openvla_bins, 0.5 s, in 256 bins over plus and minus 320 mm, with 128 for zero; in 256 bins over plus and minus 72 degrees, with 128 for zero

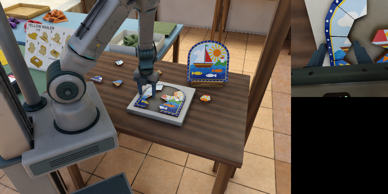R 7 -19 1081, 4 78 63, 92 22 -32, 59. Base. Camera 690, -3 -79 -62

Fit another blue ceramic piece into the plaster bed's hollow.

95 117 123 127 115 118 124 128 128 128
